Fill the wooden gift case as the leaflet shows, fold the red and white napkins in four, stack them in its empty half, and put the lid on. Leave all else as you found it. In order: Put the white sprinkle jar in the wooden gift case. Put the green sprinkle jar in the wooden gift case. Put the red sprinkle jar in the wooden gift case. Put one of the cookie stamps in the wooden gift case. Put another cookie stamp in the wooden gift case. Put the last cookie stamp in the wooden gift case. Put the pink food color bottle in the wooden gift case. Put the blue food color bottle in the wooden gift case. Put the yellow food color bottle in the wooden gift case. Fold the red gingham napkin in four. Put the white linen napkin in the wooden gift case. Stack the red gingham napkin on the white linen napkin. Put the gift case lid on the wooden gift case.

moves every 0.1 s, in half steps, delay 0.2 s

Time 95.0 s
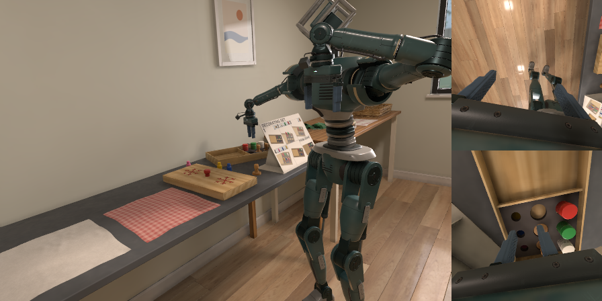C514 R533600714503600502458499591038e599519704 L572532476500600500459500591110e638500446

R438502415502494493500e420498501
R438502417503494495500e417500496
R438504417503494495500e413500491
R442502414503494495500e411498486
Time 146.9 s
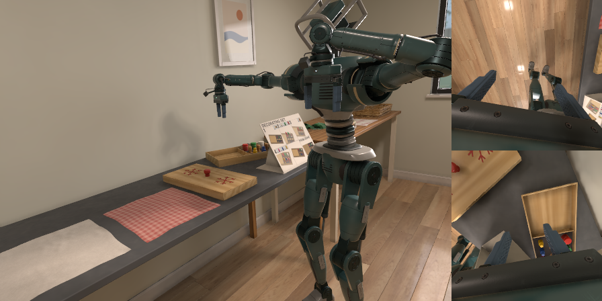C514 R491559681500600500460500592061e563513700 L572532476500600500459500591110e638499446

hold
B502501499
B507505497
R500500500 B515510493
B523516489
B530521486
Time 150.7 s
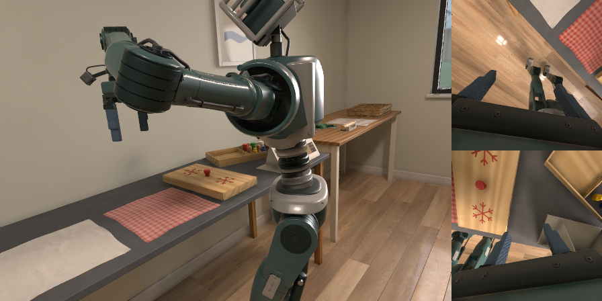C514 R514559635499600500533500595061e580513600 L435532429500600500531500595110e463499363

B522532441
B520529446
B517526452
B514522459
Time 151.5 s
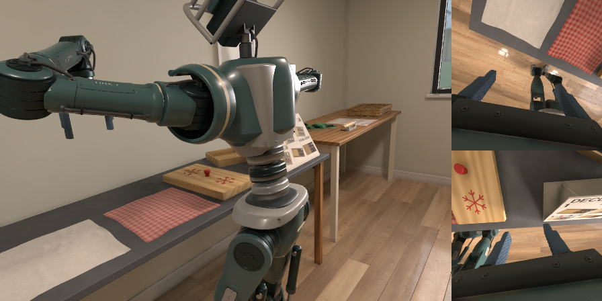C514 R539559622500600500558500581061e592513571 L405532448500600500557500582110e414499375

B506503491
B515504479
B527507463
B534509454
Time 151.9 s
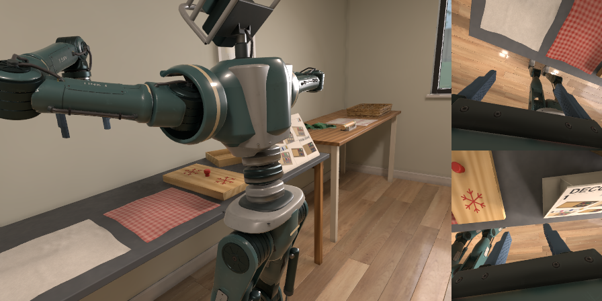C514 R542559621499600500561500579061e593513568 L402531451500600501560500580110e407500380

B532509457
B521506472
hold
hold
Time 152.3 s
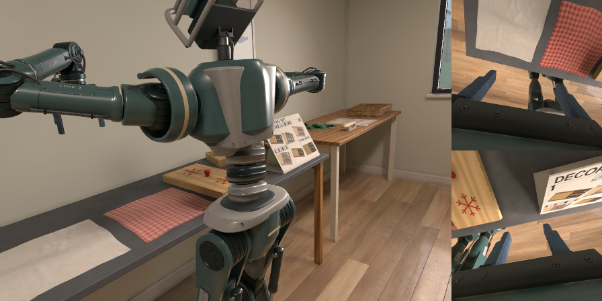C514 R548559623500600500570500572061e593513563 L389532471501600500569500573110e387499398

hold
hold
hold
hold
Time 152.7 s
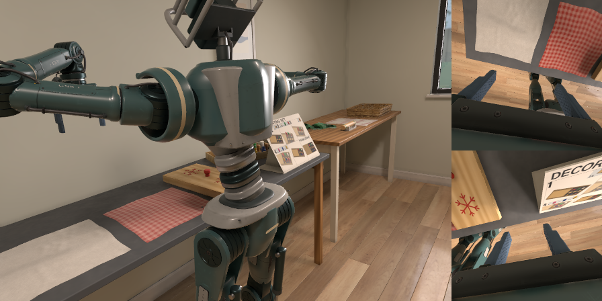C514 R549559623500600500570500572061e593513563 L390532470500600500568500573110e387499398

hold
R473506492500490500497 L497512514500490500496
R444514487500480500500 L491526531500480500491
R418520483500472500500 L485538542500472500500
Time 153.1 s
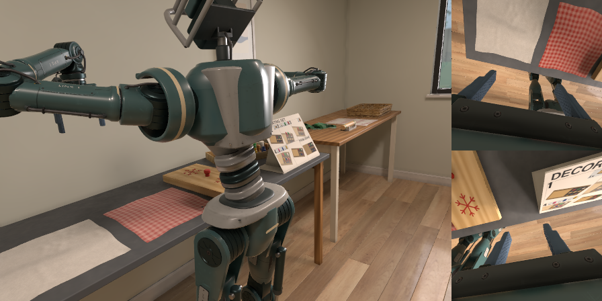C514 R547559622500600500568500573058e593513564 L390532471500600500567500575110e387499399

R409524479500468500500 L483542549500468500495
R403524476500464500500 L483544552500466500500
R397526476500464500497 L483546555500464500494
R397526476500464500500 L483548555501464501500
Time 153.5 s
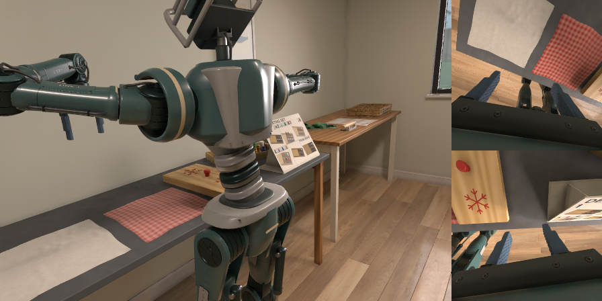C514 R529564618500600500549500587058e586514570 L387541481500600500548500588096e384500407

R397526476500464500500 L483548555501464501494
R399524477500464500500 L481546553500464500500
R399524477499464501500 L481546553500464500495e493500548
R397526476499464501500e425512535 L483546555501464501500e494504549
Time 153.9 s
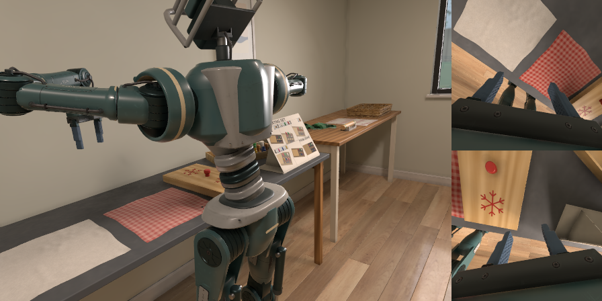C514 R507569613500600501525499597055e573518579 L383551492500600500523500597084e381501417

R399526477500464500496 L483546555501464501494e494512549
R402522477501464501500 L483546552500466500500e496516551
R403524476501464501495 L484544550500466500495e499512551
R403524476500466500500 L484544550501466501500
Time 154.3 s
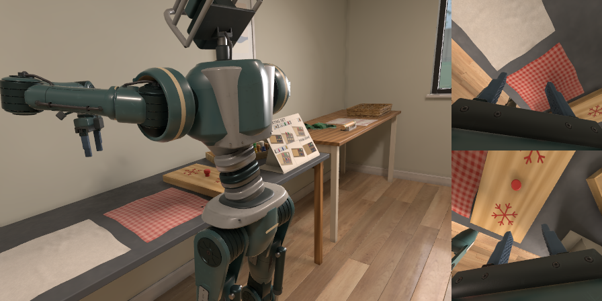C514 R485574608500600500498500600051e557521586 L379561504500600500497500600073e380503429

R400524476500464500500 L483546555501464501494
R399524477500464500500 L481548553501464499500
R397526476501464501500 L483548555500464500495
R399526477501464501500 L483546552501466501500
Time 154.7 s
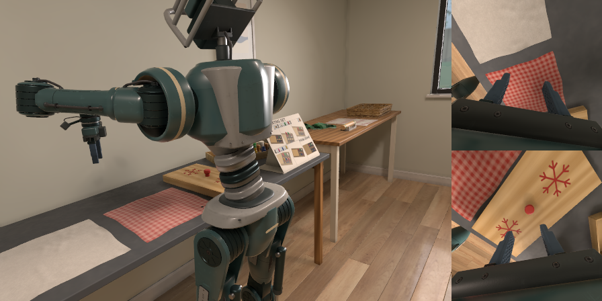C514 R464580603500600500472500596049e538524589 L376571515500600500471500596062e381507440

R399524477500464500496 L484546553501464501494
R399524477500464500500 L481546553501464501500
R400524476501464501496 L481546553500466500496
R407522478501466501500 L484544550500468500500
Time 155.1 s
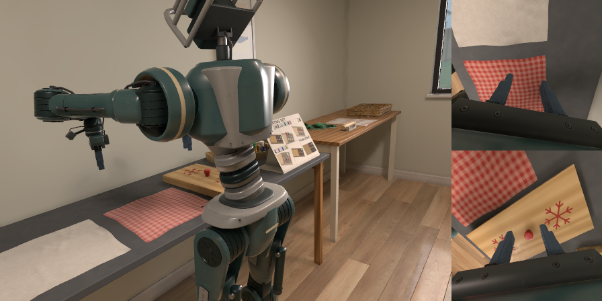C514 R440586598500600500445500584045e516527586 L372582528500600500445500583047e383513453

R416520481501470501500 L487538545500470500497
R434514485501476501500 L489530535501476501500
R452510490500482500500 L491522525501482501500
R476504495 L495510513
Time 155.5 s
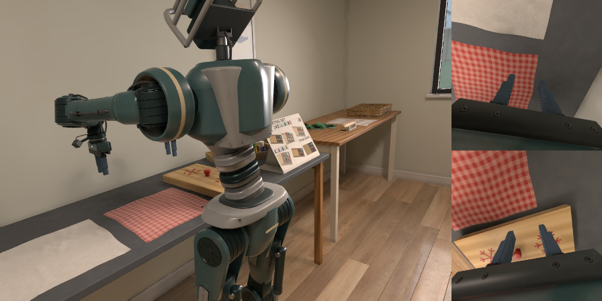C514 R425590594500600500430500572045e498529578 L369589536500600500430501572044e388519465

R492502497 L500502506
R500500500501500501500
hold
hold
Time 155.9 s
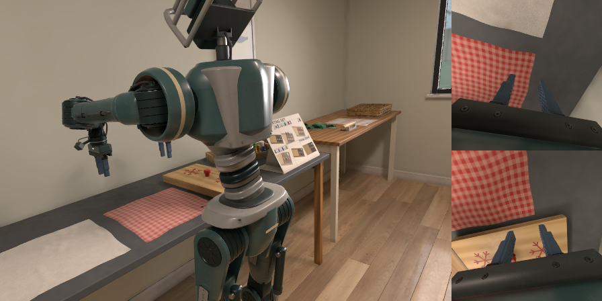C514 R422590593500600500427500569045e494529576 L369590538500600500428500569044e390520467

R500502500
R500508500e500506500 L500508500e500504500
R500522500e500520500 L500520500e500518500
R500536500e500534500 L500536500e500534500
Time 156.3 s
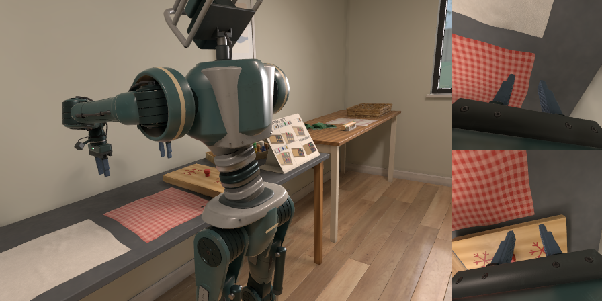C514 R422591594500600500427500569045e495529576 L369591538500600500428500569044e390520467

R500548500e499544499 L500548500e500544500
R500550500e499544499 L500552500e501546501
R500546500e499542499 L500548500e501544501
R500538500e500538500 L500538500e500538500
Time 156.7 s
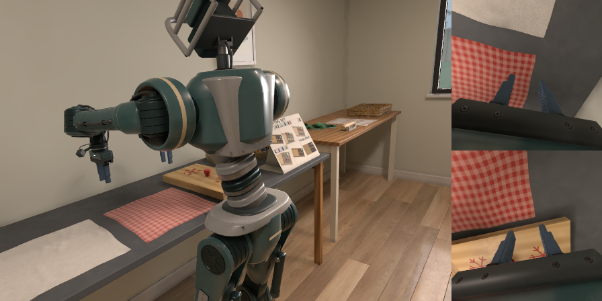C514 R422600593500600500427500569045e494537576 L369600538500600500428500569044e390528467

R500532500e500536500 L500532500e499534499
R500532500e500536500 L500532500e499534499
R500536500e500534500 L500534500e500534500
R500536500e500534500 L500536500e500534500
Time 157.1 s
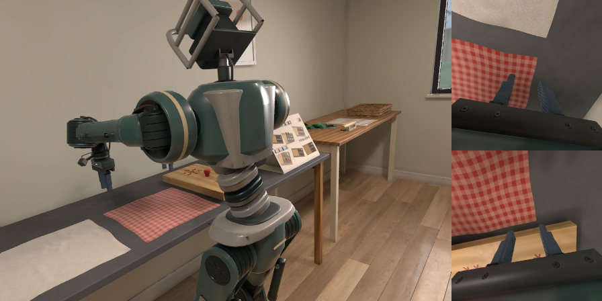C514 R422608593500600500427500569045e494545576 L369608538500600500428500569044e390536467

R500532500e500534500 L500534500e500534500
R500530500e500532500 L500532500e500534500
R500532500e500530500 L500532500e500532500
R500532500e500532500 L500532500e500532500
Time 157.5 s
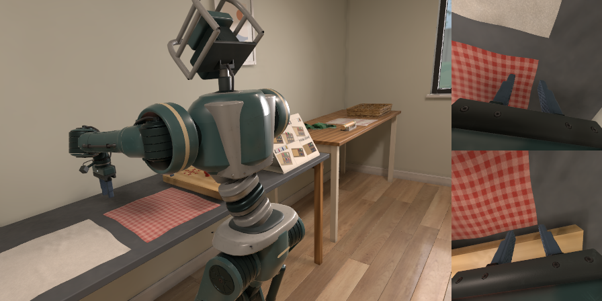C514 R422615593500600500427500569045e494553576 L369615538500600500428500569044e390543467

R500526500e501530501 L500526500e499528499
R500514500e500520503 Le497518497
hold
hold
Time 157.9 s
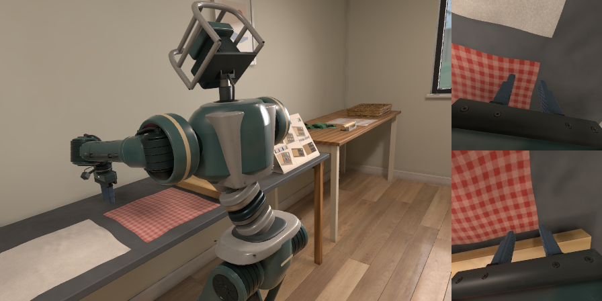C514 R422620594500600500428500569045e495558576 L369620538500600500428500569044e390549467

R500500500
hold
L500504500
R500510500 L500510500
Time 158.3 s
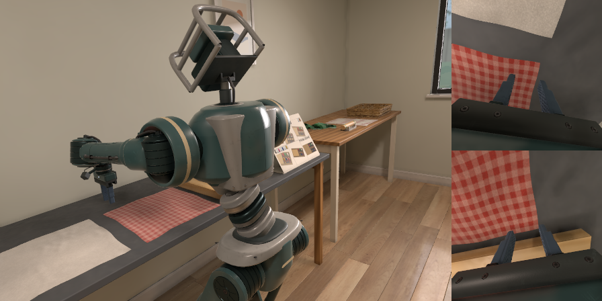C514 R422620594500600500427500569045e495558576 L369620538500600500428500569044e390549467

R503522500 L500520500
R503532500 L499532499
R503538503 L499540499
R501538501 L497538500500498500500
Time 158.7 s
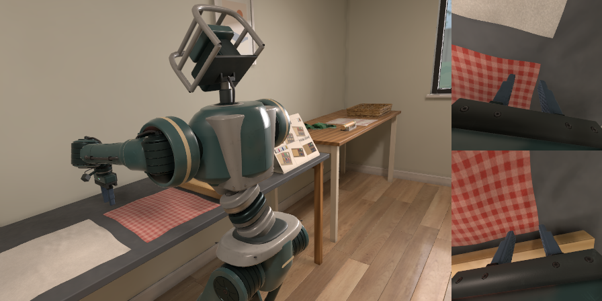C514 R422624594500600500428500569045e495560576 L369624537500600500428500569044e390551467

R504536502 L497534500
R501528501 L499530499
R500522500 L499522499
R500514500 L500514500
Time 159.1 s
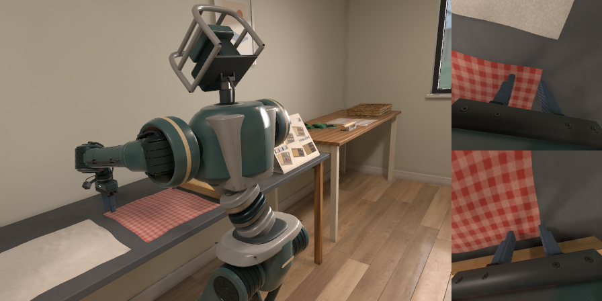C514 R423631594500600500428500569045e494563575 L368631537500600500427500568044e391555469

L500504500
hold
hold
R499502499 L500502500
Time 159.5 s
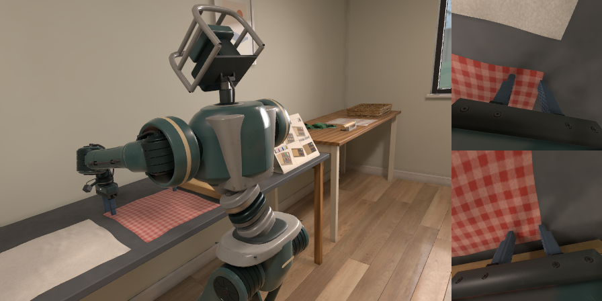C514 R423633594500600500427500569045e494564574 L368633537500600500427500568044e392556469

R500504500 L500504500
R500506500 L500506500
R500506500499500499497 L499506501
R500508500499500499509 L499506501
R500510500 L501506501
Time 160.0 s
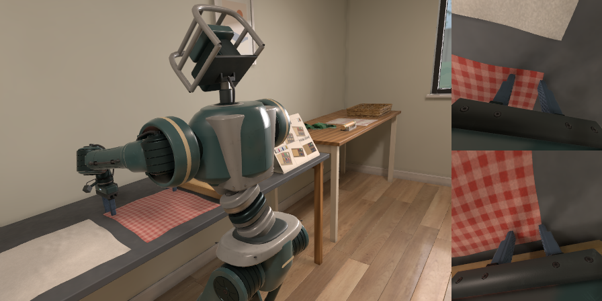C514 R423633594500600500428500569044e493564574 L368634537500600500427500568044e392557469

hold
L500506500
hold
hold
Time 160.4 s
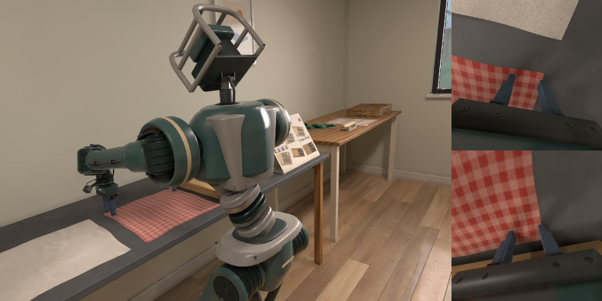C514 R422633594500600500428500569044e493564574 L368634537500600500427500568044e392557469

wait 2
R500506500
R500504500500500500495 L500504500499500499495
R501504499 L501504499
R503502497500500500492 L503504497500500500490
R506504497 L504504496
R504504496500500500495 L504504496500500500496
L503504494
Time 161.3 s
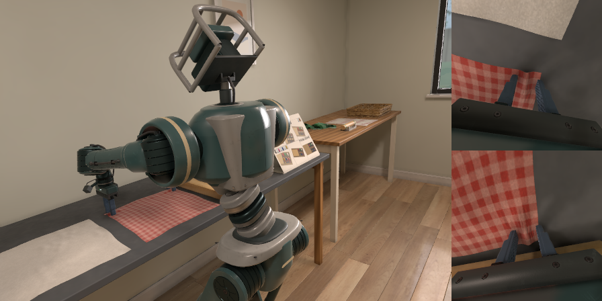C514 R423633594500600500428500569034e494565574 L368634537500600500427500568033e392557469

R503504497500500500496 L503504494499500499495
R506504497 L503504494
R506504497500500500495 L504504496500500500495
R506504497 L504504496
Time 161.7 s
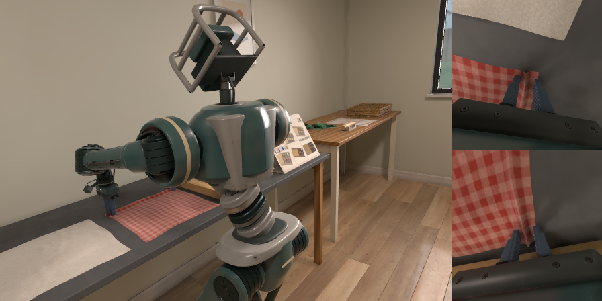C514 R423633593500600500428500569025e495565575 L369634536500600500427500568025e391556468

R504504496500500500495 L504504496499500499495
L503504494
R503504497499500499495 L504504496500500500495
R504504496 L504504496500500500500
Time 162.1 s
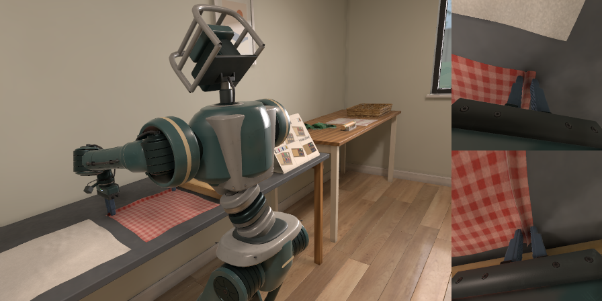C514 R424633592500600500428500569015e496565576 L370634536500600500427500569015e390556467

R504504496500498500497 L504504496499500499497
R504504496 L503504494
R506504497500500500495 L503504494500500500495
L503504494
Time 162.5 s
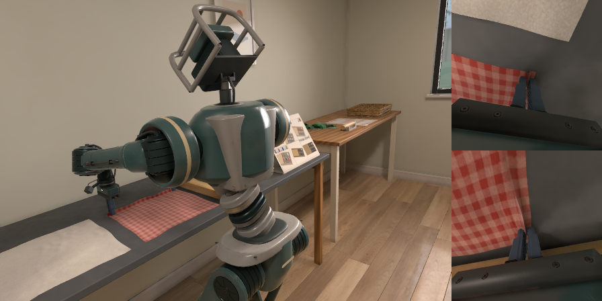C514 R425633592500600500427500568004e497565576 L371634535500600500427500569004e390556466

R504504496 L503504494
R503504497
hold
L501504499
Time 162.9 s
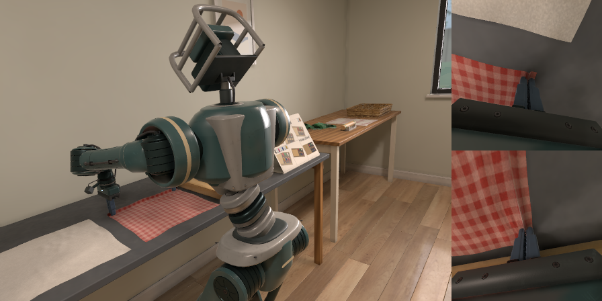C514 R426633591500600500427500569002e498565577 L371634534500600500427499569002e389556465

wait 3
R504490499 L503490497
R506476497 L506476495
R506462495 L507460490
R509454492 L510454488499500499500
R513452488 L515452486500500500500
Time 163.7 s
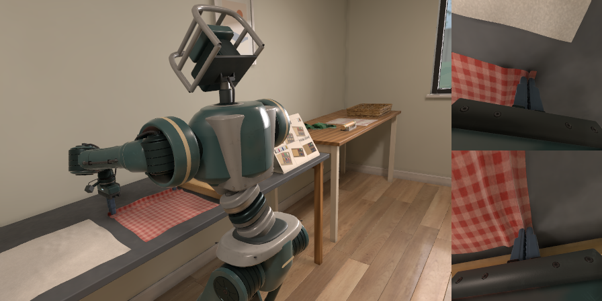C514 R426630591500600500427500569002e500563578 L372631534500600500427500569002e388553462

R517454486501500501500 L517454484501500501500
R519456482501500504500 L520456481503500503500
R522458479504500504500 L522456479504500504500
R523460478504500504500 L523460478504500504500
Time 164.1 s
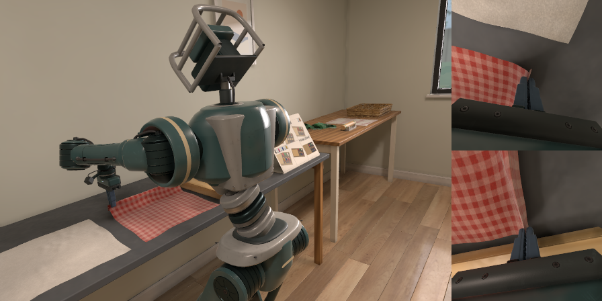C514 R429620588499600501427499569002e505559582 L375621531499600501427499569002e384546456

R525464477503500503500 L525464477503500503500
R528468474503500503500 L526466475504500504500
R529470473504500504500 L529470473504500504500
R532472470505500506500 L532474470505500506500
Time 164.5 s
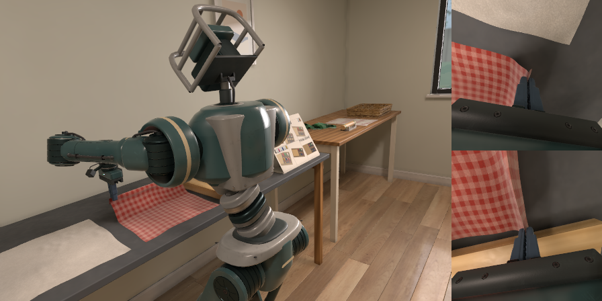C514 R434612583496600504427494568002e512555585 L380612526496600504427494569002e382541449

R533476468507500507500 L532476470507500507500e494476462
R533482468507500507500 L532480470507500507500
R532484470504500507500 L532482470507500507500
R532484470505500506500 L532486470505500506500
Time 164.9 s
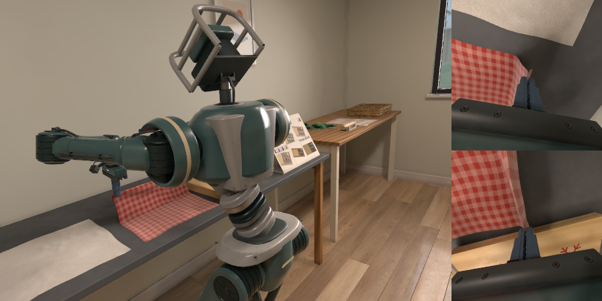C514 R441606577491599509428487568002e520554587 L387607519491599509428487568002e381537440

R529486473505500506500 L529488473505500506500
R523490478504500504500 L523490478504500504500
R517492484503500503500 L517492484503500503500
L509496492
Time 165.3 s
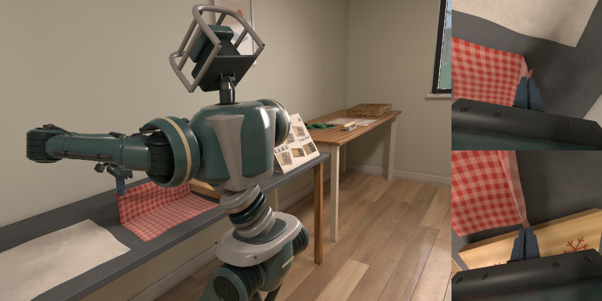C514 R448603570486598513429481567002e526553588 L393604513486598513429481567002e380535434

hold
R500500500 L500500500
hold
hold
